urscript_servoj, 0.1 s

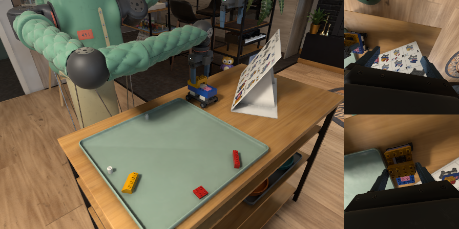R joints 85 -3 -90 100 -95 91 -81, 534 326 113, 0 0 -100, -8 100 0, 73. L joints 31 123 -31 128 115 -76 17, 439 601 300, 0 0 -100, 0 100 0, 110. Torso joints 611. Base. Camera 1260 -322 558, -69 46 -55, 57 82 -3
servoj([1.4892, -0.0572, -1.5650, 1.7509, -1.6598, 1.5932, -1.4200]) # right
rq_move(87) # right
servoj([0.5372, 2.1524, -0.5469, 2.2296, 2.0045, -1.3270, 0.2996]) # left
rq_move(0) # left
set_torso([0.611])
set_base([0.000, 0.000, 0.0000])

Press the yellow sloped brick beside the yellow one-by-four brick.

servoj([1.4919, -0.0574, -1.5623, 1.7520, -1.6566, 1.5955, -1.4189]) # right
servoj([0.5381, 2.1532, -0.5481, 2.2311, 2.0042, -1.3261, 0.3002]) # left
set_base([0.000, 0.000, 0.0001])
